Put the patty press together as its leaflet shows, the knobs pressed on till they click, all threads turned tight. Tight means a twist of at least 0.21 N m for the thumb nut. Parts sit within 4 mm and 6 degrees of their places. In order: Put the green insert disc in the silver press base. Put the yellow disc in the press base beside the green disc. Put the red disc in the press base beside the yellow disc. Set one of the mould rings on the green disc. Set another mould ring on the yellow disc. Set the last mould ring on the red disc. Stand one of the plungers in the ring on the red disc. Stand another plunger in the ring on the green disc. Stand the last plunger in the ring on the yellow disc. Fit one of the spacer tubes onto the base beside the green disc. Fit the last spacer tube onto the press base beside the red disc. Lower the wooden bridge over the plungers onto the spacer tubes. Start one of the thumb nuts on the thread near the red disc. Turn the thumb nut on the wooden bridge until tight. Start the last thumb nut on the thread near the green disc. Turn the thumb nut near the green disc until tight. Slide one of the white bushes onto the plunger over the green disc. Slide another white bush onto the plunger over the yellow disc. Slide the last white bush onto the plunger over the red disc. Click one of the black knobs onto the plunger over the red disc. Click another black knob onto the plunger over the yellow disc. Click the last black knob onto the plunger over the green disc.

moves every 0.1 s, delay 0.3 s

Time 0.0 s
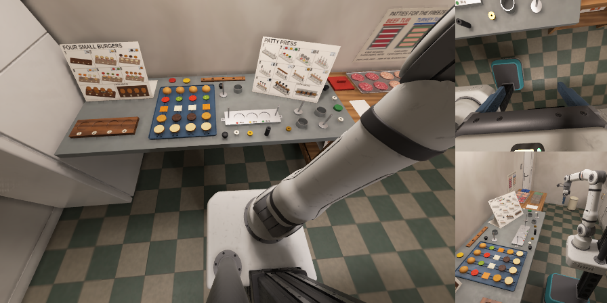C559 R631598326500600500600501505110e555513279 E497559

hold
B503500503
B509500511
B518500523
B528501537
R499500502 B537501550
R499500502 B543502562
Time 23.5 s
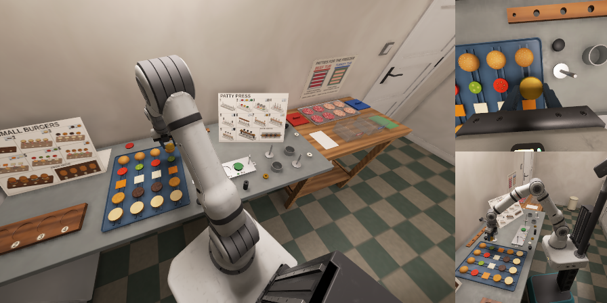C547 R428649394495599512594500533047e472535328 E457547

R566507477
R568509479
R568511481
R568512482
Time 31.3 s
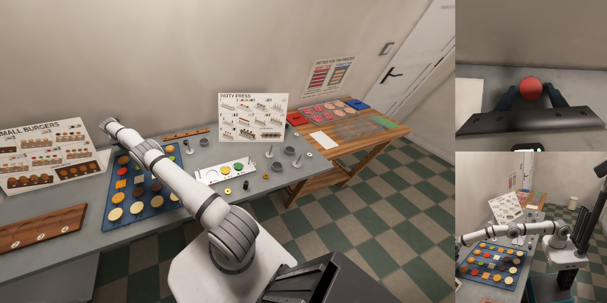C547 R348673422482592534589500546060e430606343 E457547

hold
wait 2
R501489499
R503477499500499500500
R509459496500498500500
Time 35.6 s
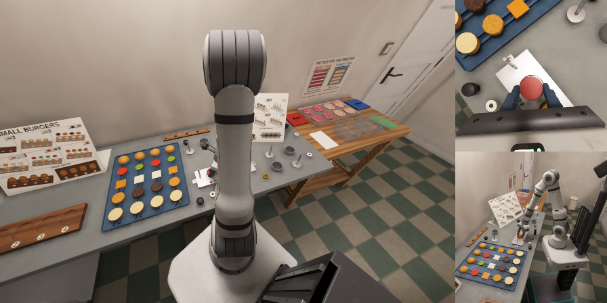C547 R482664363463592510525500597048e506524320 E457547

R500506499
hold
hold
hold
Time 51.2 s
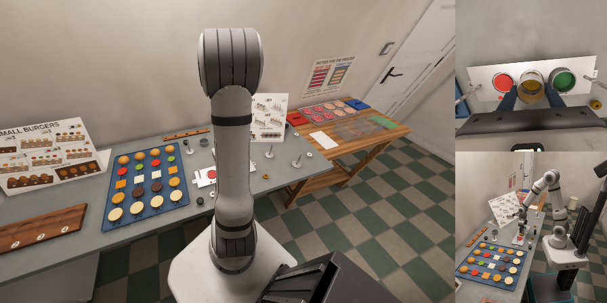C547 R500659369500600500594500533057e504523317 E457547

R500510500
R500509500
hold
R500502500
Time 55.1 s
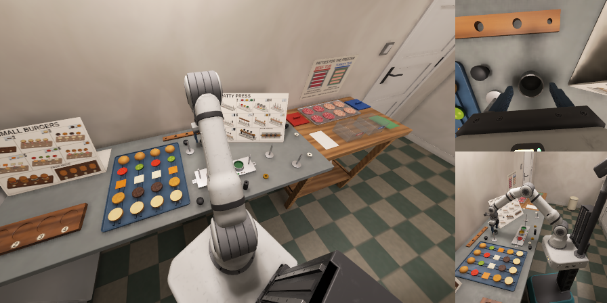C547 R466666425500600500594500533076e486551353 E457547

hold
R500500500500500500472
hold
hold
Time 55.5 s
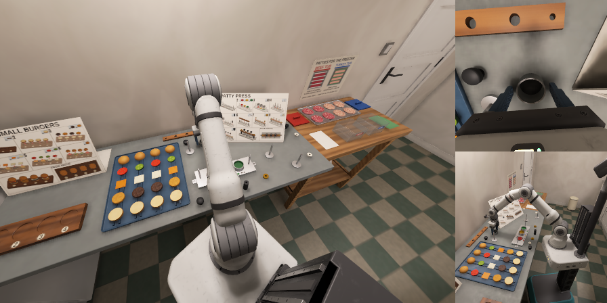C547 R466670425500600500594500533076e486553355 E457547

hold
hold
hold
hold
hold
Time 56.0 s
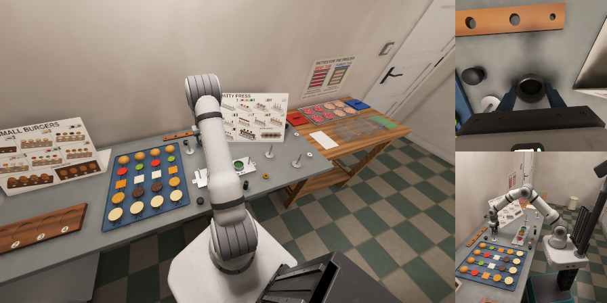C547 R466670425500600500594500533057e486553355 E457547

R500489500
R501479496
R506473480
R512475460
R517479445
R518483438
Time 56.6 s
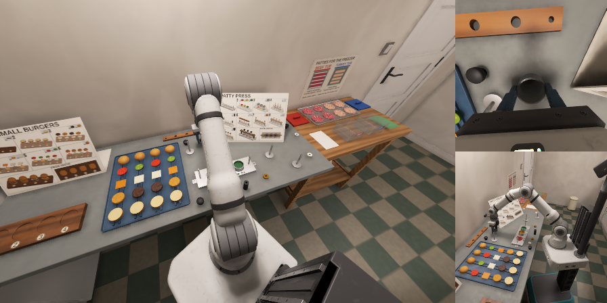C547 R466666425500600500594500533057e486551353 E457547

R519486436
R518487436
R518490435
R517493435
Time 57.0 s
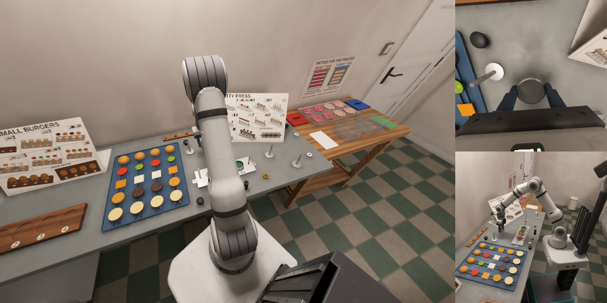C547 R472658405500600501594500533057e490536339 E457547

R515499437
R512505443
R508513463
R503518484
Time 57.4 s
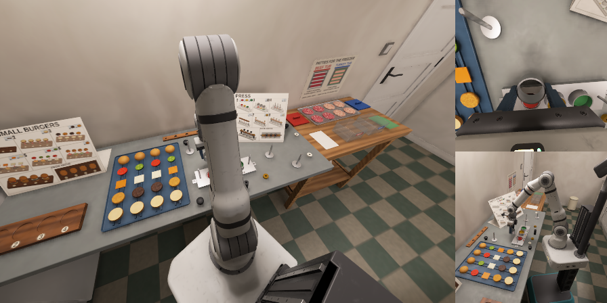C547 R479654379500600500594500533057e496524320 E457547

R501514498
hold
hold
hold
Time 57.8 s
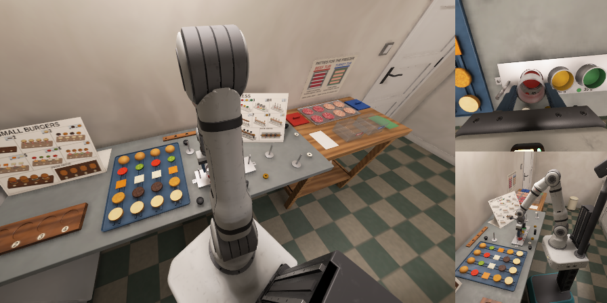C547 R482658363500600500594500533057e497522314 E457547

hold
hold
R500506500
R501513500
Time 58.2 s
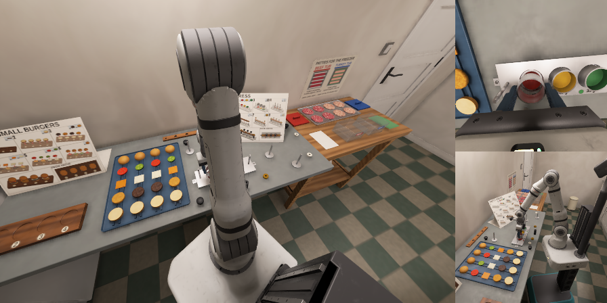C547 R483659363500600500594500533057e497522315 E457547

R501515500
R500512500
R500509500
R500508500
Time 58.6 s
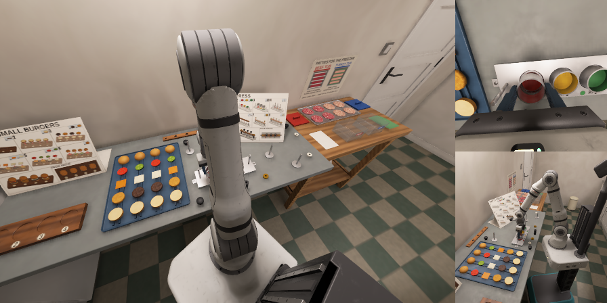C547 R483662363500600500594500533057e496523317 E457547

R500505501
hold
hold
R500501500500500500510
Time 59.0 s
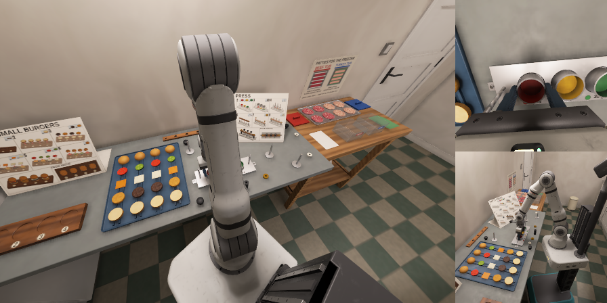C547 R483667363500600500594500533057e495525321 E457547

R500501500500500500509
hold
hold
R500495500
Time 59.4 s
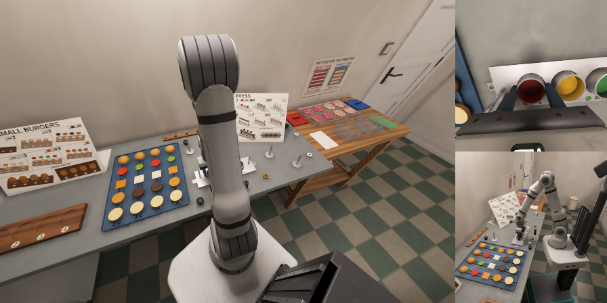C547 R483667363500600500594500533057e495525322 E457547

R500486500
R500471500
R499457500
R491450506500500500466
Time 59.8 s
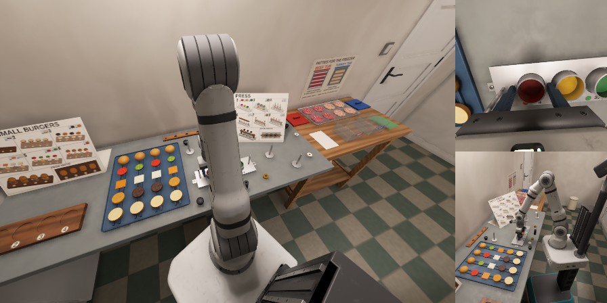C547 R483666363500600500594500533066e495525321 E457547

R477452516
R465462528
R459474537
R459484543
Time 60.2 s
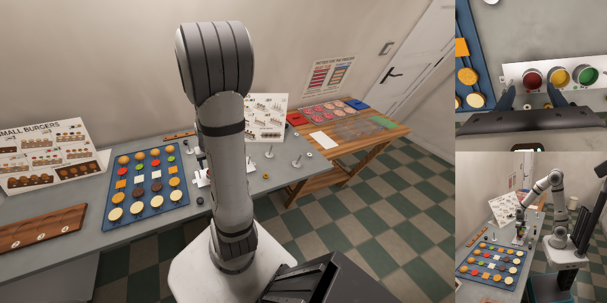C547 R480649365500600500594500533066e498520309 E457547

R460492547
R462497550
R463500551
R466503550
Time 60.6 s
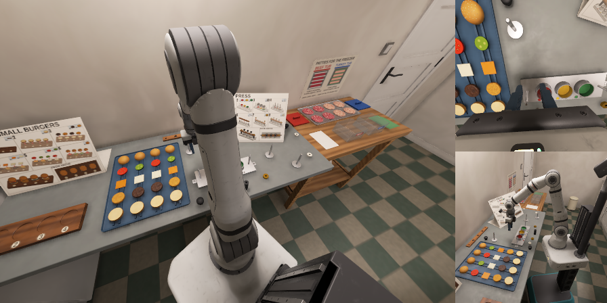C547 R465639380501600500594500533032e494521311 E457547

R468505547
R476510536
R487516519
R497515505
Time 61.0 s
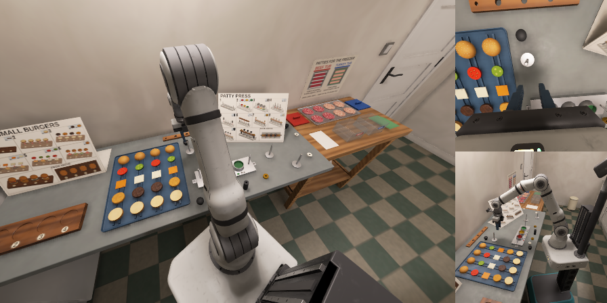C547 R450639400501600499594500533032e485530327 E457547

R501508499
hold
hold
hold
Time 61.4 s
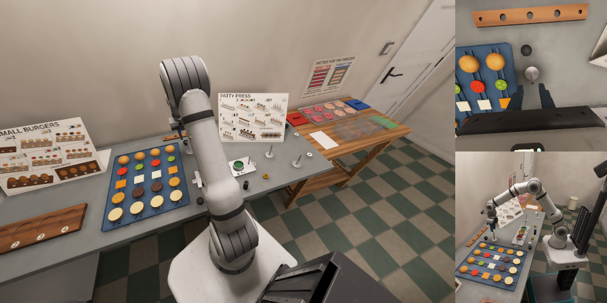C547 R445644408500600500594500533032e480537336 E457547

R501507500
R502515501
R502523501
R501525500
R500521499
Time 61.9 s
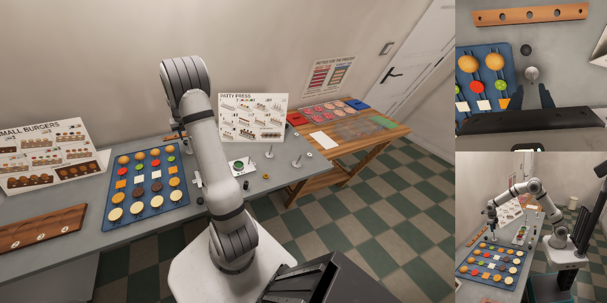C547 R446645408500600500594500533032e480537336 E457547

R500515500
R500507500
hold
hold
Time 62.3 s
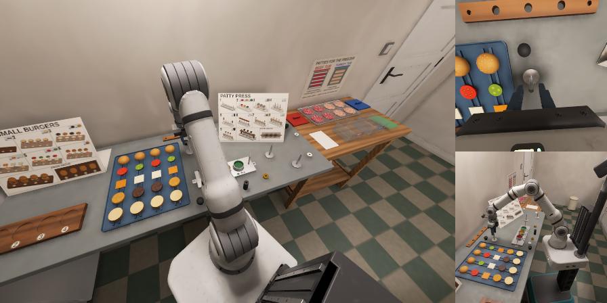C547 R446655407500600500594500533032e478540340 E457547

R500500500500500500468
hold
hold
hold
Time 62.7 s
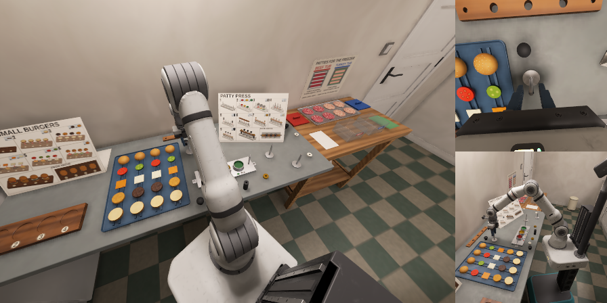C547 R446657408500600500594500533032e478541341 E457547

hold
hold
hold
hold
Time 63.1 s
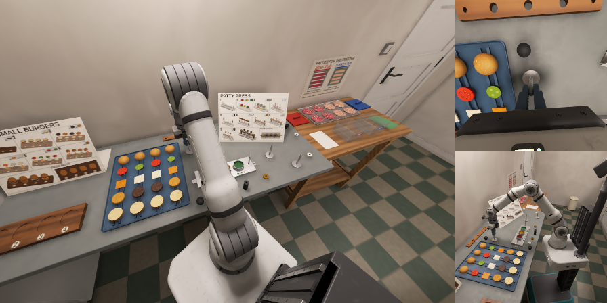C547 R446657408500600500594500533009e478541341 E457547

R501490500
R502478498
R507466489
R515462477
R525466464
R532475453
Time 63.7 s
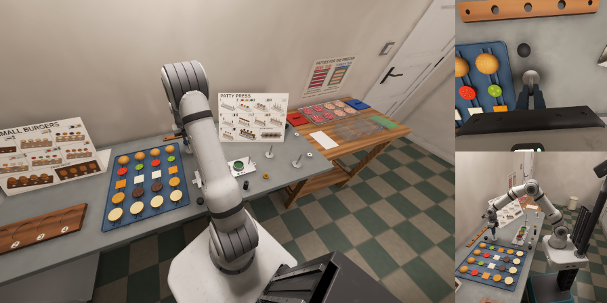C547 R446653407500600500594500533009e479540339 E457547

R536482447
R537485446
R540488448
R542491451
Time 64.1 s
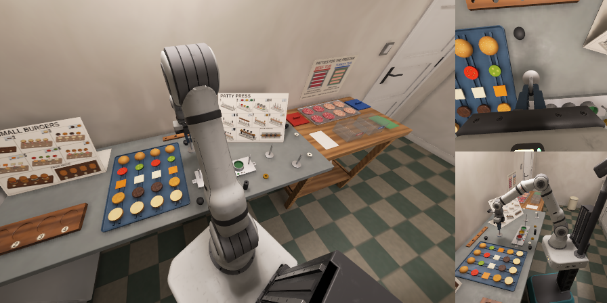C547 R455640394500600500594500533009e487528324 E457547

R544497456
R543504463
R529513477
R513518491
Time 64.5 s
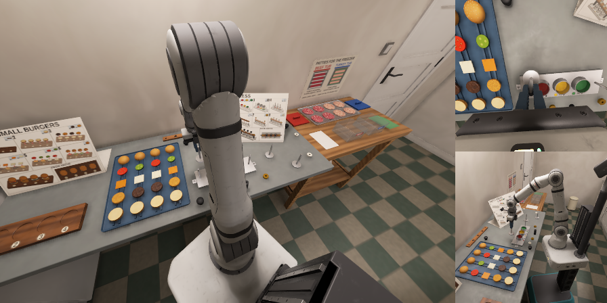C547 R471635373500600500594500533009e497519305 E457547

R502515499
hold
hold
hold
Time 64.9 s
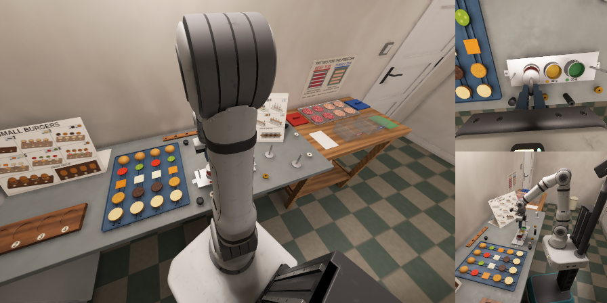C547 R483639363500600500594500533009e501517297 E457547

hold
hold
R500506500
R500513501
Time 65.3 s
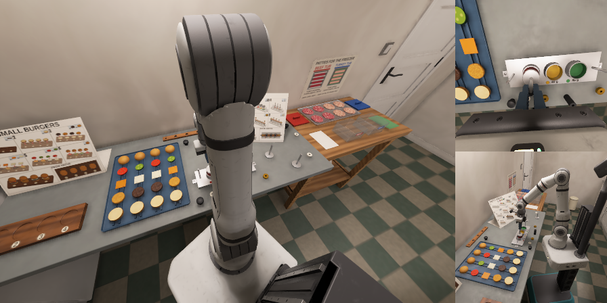C547 R483641363500600500594500533009e501517299 E457547

R500515501
R500513501
R500513500
R500514500
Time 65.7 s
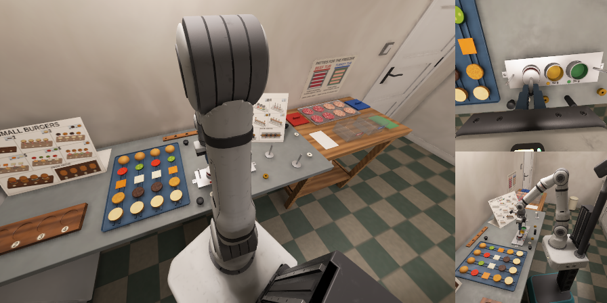C547 R483643363500600500594500533009e501518301 E457547

R500513500
R500510499
R500506499
R500502500
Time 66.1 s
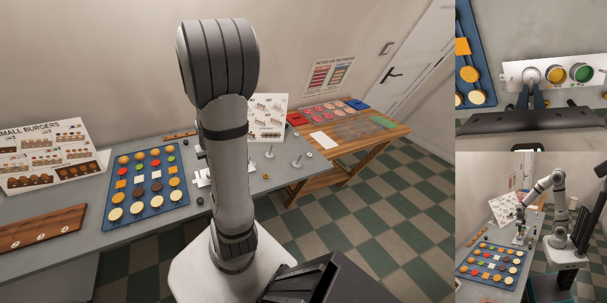C547 R483649363500600500594500533009e499519306 E457547

hold
hold
R500501500500500500515
hold
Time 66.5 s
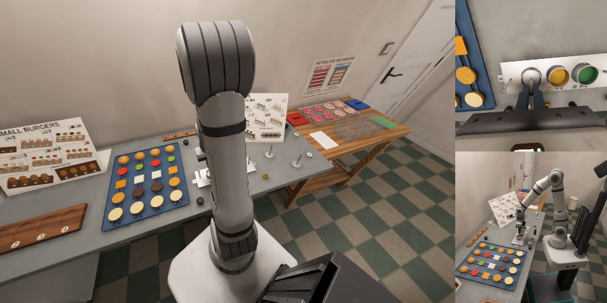C547 R483652363500600500594500533009e499520308 E457547

hold
hold
hold
hold
R500493500
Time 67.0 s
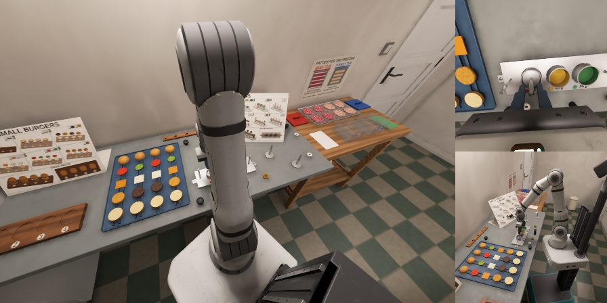C547 R483652363500600500594500533024e499520308 E457547

R500483500
R507472501
R520466503
R538470506500500500508
R554483510
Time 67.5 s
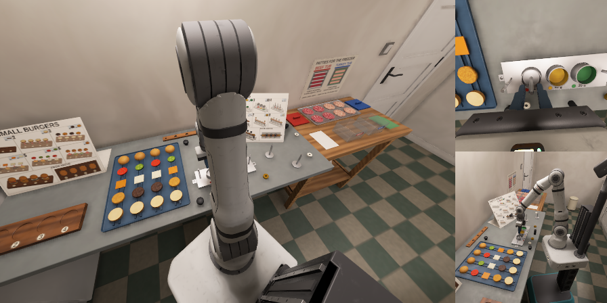C547 R483649363500600500594500533024e499519305 E457547

R565494511
R569500512
R570500512
R570500512
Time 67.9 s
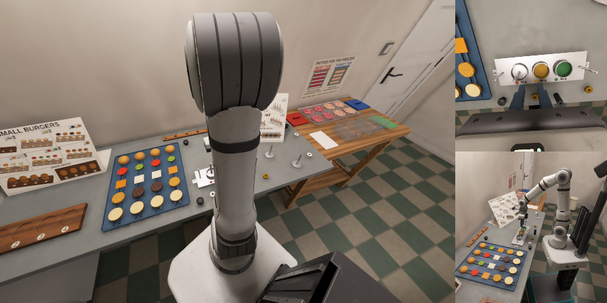C547 R496638365500600500594500533030e505517297 E457547

R570501511
R569501511
R569501512
R570501512
